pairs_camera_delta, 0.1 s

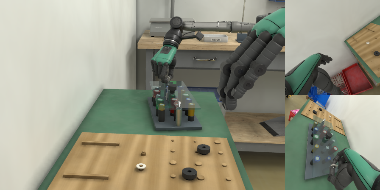R 88 -43 1225, 0 95 32, -51 27 -81, 0, tips 18 35 105, 19 55 108, 6 45 62, -10 43 56, -22 42 50. L 167 2 426, 0 95 30, 100 1 -2, 96, tips 15 12 123, 21 -106 124, 4 -106 125, -13 -107 122, -28 -104 102. Base. Camera 1227, 1 -95 -31

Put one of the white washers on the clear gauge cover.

R: position x=+0 y=+0 z=+1 rotation rx=+0.0 ry=+1.4 rz=+0.5 thumb thumb_x=+0 thumb_y=-1 thumb_z=+0 index index_x=+0 index_y=+1 index_z=+0 middle middle_x=+0 middle_y=+0 middle_z=+0 ring ring_x=+0 ring_y=+0 ring_z=+0 little little_x=+1 little_y=+0 little_z=+0 | L: position x=+0 y=+0 z=+0
